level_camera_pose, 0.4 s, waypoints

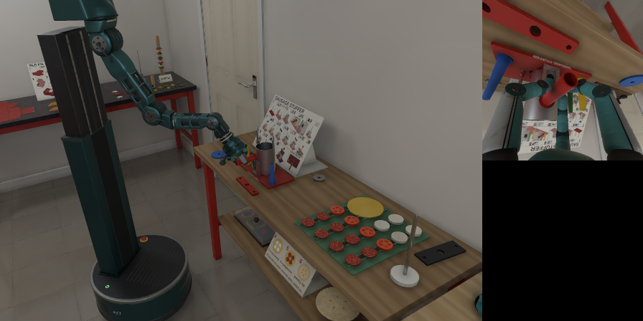R -33 801 1538, 33 84 44, -47 -25 84, 21, tips 0 -24 152, 13 7 150, -15 9 150. Base. Camera 906, -2 46 89, 100 5 0
R492700634533584544453475584021t500500500i500500500m500500500 B500500500

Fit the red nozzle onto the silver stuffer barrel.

R492701635529586542454474585005t500518491i500491499m505487495
